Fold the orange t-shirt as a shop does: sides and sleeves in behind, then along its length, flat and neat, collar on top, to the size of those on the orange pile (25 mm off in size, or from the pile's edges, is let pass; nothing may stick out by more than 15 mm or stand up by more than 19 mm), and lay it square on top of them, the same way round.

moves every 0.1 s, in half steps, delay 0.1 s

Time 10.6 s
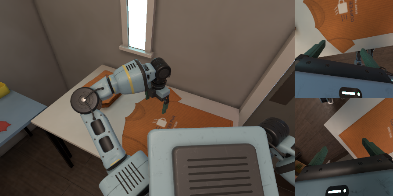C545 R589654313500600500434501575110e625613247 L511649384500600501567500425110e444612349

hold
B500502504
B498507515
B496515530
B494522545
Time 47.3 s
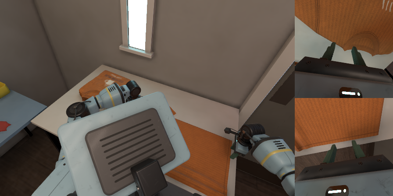C545 R623709352500600500540500592049e627644275 L481708417499600500460500408051e419659371

R509538521 L512534523
R508540518 L510540519
R506540513 L507542516
R504536509 L506538513
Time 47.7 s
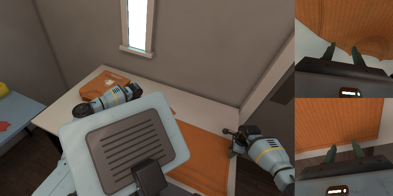C545 R625717356500600500540500592049e625648280 L483716422499600500460500408051e424662372

R502530508 L505532507
R502524505 L502528504
R502516504 L501516503
L501506503
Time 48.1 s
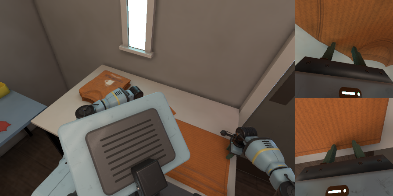C545 R625723358500600500540500592049e624652282 L484722424499600500460500408051e427665372

hold
hold
hold
R500502500 L498502499
R500504500 L500504500
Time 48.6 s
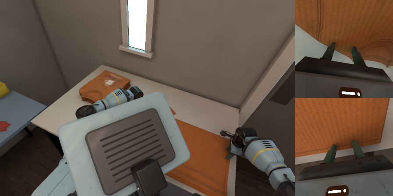C545 R625724358501600500540500592049e624652282 L484723424500600500460500408051e427666372

R500508500 L500508500
R500508500 L501508498
R500508500 L500508500
R500506500 L500506500
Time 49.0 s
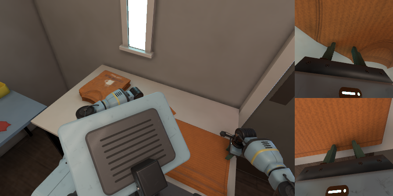C545 R625725358501600500540500592049e624653282 L484724424500600500460500408051e427666372

R500506500 L500508500500500500497
R500508500 L500510500500500500496
R500510500 L500508500500500500509
R500510500499500502496 L500508500500500500497
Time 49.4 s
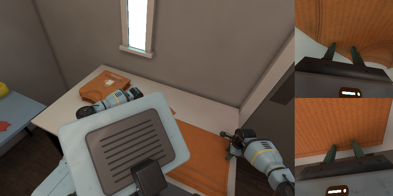C545 R625726358501600500540499592049e624653282 L484725424500600501460500408048e427667372

R498510499
R499508497500500500493 L498508499500500500494
R498508496 L498510496
R498508495500500500496 L498510496500500500495
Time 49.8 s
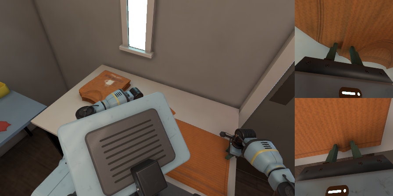C545 R625726357500600500540500592039e624653282 L484725424500600501460501408039e427667372

R498510495 L496508495
R498510495500500500494 L496508495500500500495
R499508493 L497510494
R499508493500500500496 L498510496499500502496
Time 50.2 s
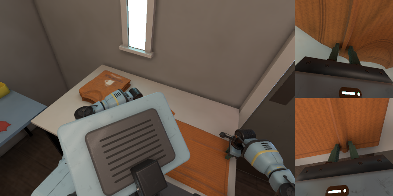C545 R625726357500600501539499592029e625653281 L484725423500600501460501408029e425667372

R498510495 L496508495
R498510495499502502495 L496508495500500500494
R499508493 L496510495
R498508495498500499495 L498510496500500500495
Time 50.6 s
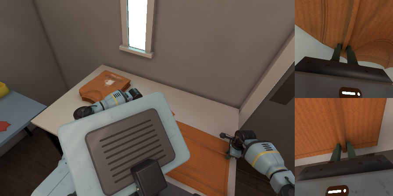C545 R624726356500600501540499592020e625653280 L483725422500600501460501408020e424667372

R498508495 L497508494
R498508495500500500495 L497510494499500502495
R498508492499500502500 L497510494
R499510493499500502497 L496508495497500501497
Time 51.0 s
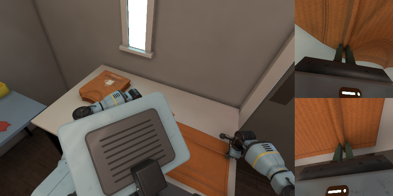C545 R624726355500600501540499592010e626653279 L483725421500600501460501408010e423667372

R498510495 L496508495
R498508495 L496510495
R498508492 L497510494
R498510492 L497510494
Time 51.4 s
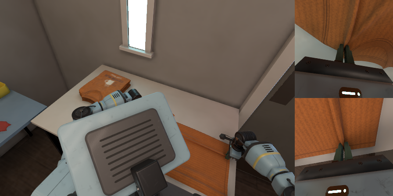C545 R624726354500600501540499592006e626653279 L483725420500600501460501408006e422667372

hold
R500508496
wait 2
L497508498
R499502497 L497504498
R500496496 L497498498
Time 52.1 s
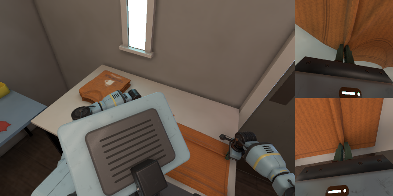C545 R623726353500600501540499592006e627653278 L482725419500600501460501408006e422667371

R502490497498500499495 L497490498
R502484497 L498484496500500500495
R500478496 L498478496
R500476496 L495476497
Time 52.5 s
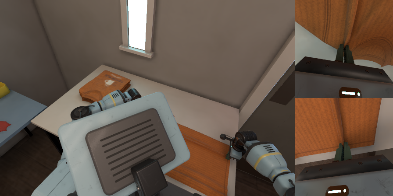C545 R623724353500600500540500592004e627652277 L482723419500600500460500408003e421667371

R500474496 L495474497
R498472495499500502500 L496472495
R498468492 L495470493499500502500
R498466492498500499500 L495468493
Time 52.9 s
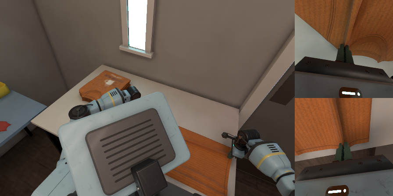C545 R623718351500600500540500592004e628649276 L481717418500600500460500408003e419664371

R496464491498500499500 L496464491
R497464489 L496462491
R496462486 L494462487e489476499
R495462485 L493460484
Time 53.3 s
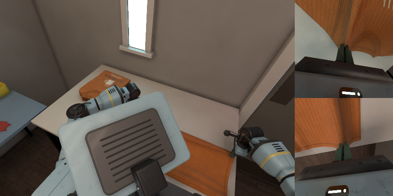C545 R623711350500600499540501592004e628646273 L480710416500600500460500408003e418661371

R493460484 L493460484
R492460482e504480481 L493462484
R492462482e502476485 L492462482
R492462482 L490462481
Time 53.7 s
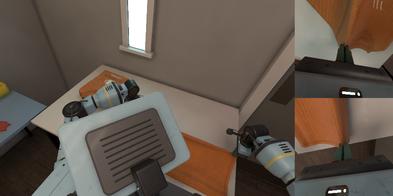C545 R621702346500600499540501592004e629642270 L479701413500600500460500408003e415657370

R490464481 L490464481
R491464479 L492464482
R491464479 L491464479
R491464479 L490466478
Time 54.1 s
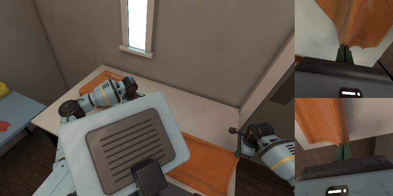C545 R619694342500600499540501592004e630639266 L477693408500600500460500408003e412654369

R489466475 L489466475
R490466473 L489466475
R490468473 L487468474
R488468472 L488470472e482476492
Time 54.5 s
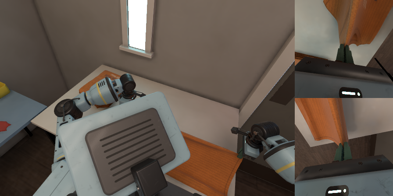C545 R617686337500600499540501592004e631636261 L475685403500600500460500408003e409651368

R488470472e501494489 L488470472e481468489
R488472472e501488478 L486470472e480474491
R486472472 L486474472e479478488
R486472469 L486474472e482472487
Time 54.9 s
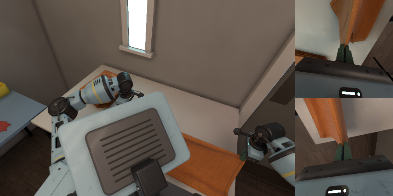C545 R614680331500600499540501592004e631634256 L472679397500600500460500408003e405646366

R487476467 L486474469e484478488
R487476467 L487476467499500502500e481490489
R487474467 L485474466e484486488
R485476466 L485478466e480484486
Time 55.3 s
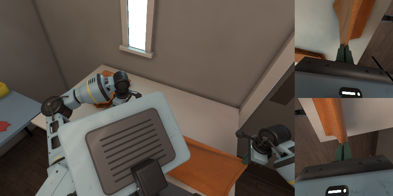C545 R611674324500600499540501592004e632633251 L469673390500600500460500408003e401642363

R485480466 L485478466e478484485
R485478466 L485478466e481480485
R485484466 L485484466
R487484467 L484484468
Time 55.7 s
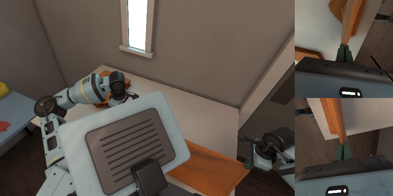C545 R608669316500600499540501592004e632632246 L466668383499600500460500408003e397638360

R487486467e505514482 L486484469
R487486470e504514489 L487486470
R488490472 L488488472
R490490473 L487490474
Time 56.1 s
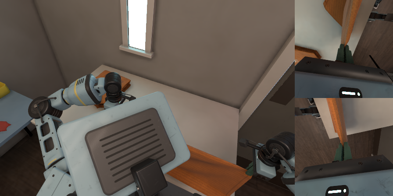C545 R605666309500600499540501592004e633634242 L463665376500600500460500408003e393637358

R491490476 L488492477
R490492478 L490494478
R490494481 L492494482
R494496483e502510497 L493494484
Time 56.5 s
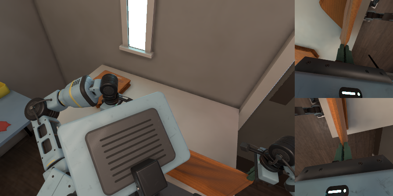C545 R603664304500600499540501592004e633635238 L460663370500600500460500408003e391637356

R495496485 L495496485
R495498488 L495496488
R498498492 L497498494
R499498497
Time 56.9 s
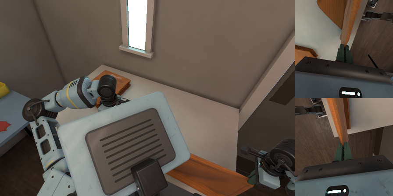C545 R601663301500600499540501592004e634637237 L459662367500600500460500408003e389637355

hold
L500500500
hold
hold
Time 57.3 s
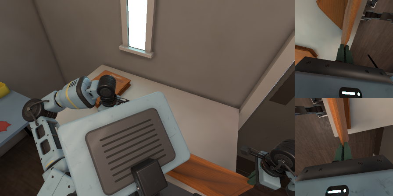C545 R601663300500600499540501592004e634637237 L459662367500600500460500408003e389637355

hold
hold
hold
hold
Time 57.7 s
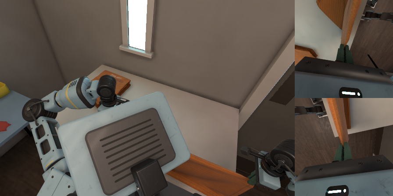C545 R601663300500600499540501592004e634637237 L459662367500600500460500408003e389637355

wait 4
R500506500 L498504499
R500512500497500501500 L498510499497500501500
R501514498 L499516502
R503516499497498501500 L501516503496500502500
R502518501496498502500 L501516503496500502500
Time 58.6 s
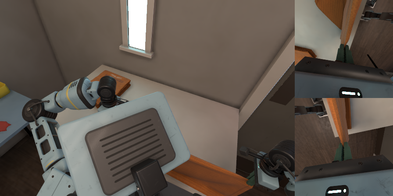C545 R601665300499600498540502592004e634637237 L459664367499600498460498408003e389638355

R501520503496500502500 L501518503495500502500
R502520505495500502500 L501518507495500502500
R504518509494500503500 L505516512494500503500
R507514516494500503500 L508516518494500503500
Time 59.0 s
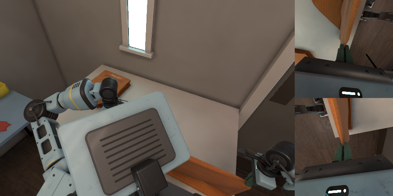C545 R601669301498600495539506592004e634639238 L459668368498600495460494408003e389640356

R512514523494500503500 L509514524494500503500
R512514528492500502500 L512512528494500503500
R514512528492500502500 L514512528494500503500e521494512
R514512528494500503500 L514514528494500503500
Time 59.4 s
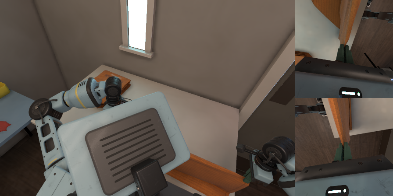C545 R603672305495599489539512591004e634639243 L461671372495599489460488409003e393641359

R512514528494500503500 L512514528494500503500
R511518525495500502500 L509518524494500503500e517500510
R510518522495500502500 L507518520494500503500e515492506
R508520518494500503500 L507520516494500503500e513492505
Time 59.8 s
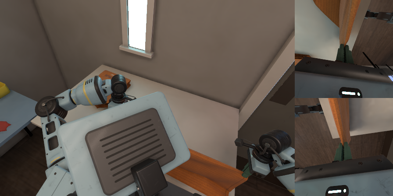C545 R606676311493598484539517591004e634639249 L464675378493598484461482410003e398640361

R507522516494500503500 L507522516494500503500
R507526516494500503500 L507526516495500502500
R507526516495500502500 L507528516495500502500
R505526515495500502500 L505528515494500503500
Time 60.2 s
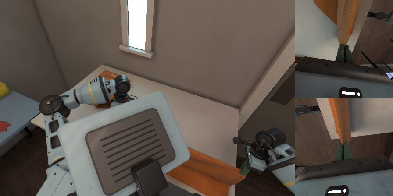C545 R608681315491597479538523590004e633640253 L465679382491597479461477411003e401640363

R505528515494500503500e496500519 L505528515494500503500
R508528514494500503500 L505526515494500503500
R508528514494500503500 L506528513494500503500
R506530513492500502500 L506528513495500504500
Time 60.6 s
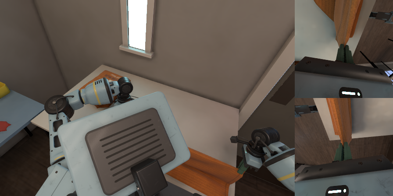C545 R609687319489596475538527588004e633641257 L467686385489596474462472412003e404642365

R505528515495500502500 L505528515495500504500
R505526515495500502500 L505528515494500503500
R507526516494500503500 L505526515495500502500
R507526516494500503500 L507524516495500502500
